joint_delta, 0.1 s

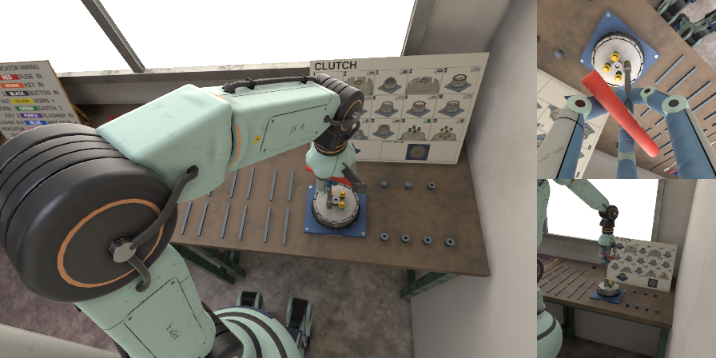R joints 31 4 114 6 54 -132, 330 -200 213, 0 0 -100, -13 99 0, 5, tips 0 -9 146, 10 6 146, -9 5 146. Torso joints 236. Base. Camera 21 -212 810, 45 23 -87, 15 -97 -18

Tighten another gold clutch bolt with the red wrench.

R500499501501500734495t500509496i486493492m515492490 B500500500
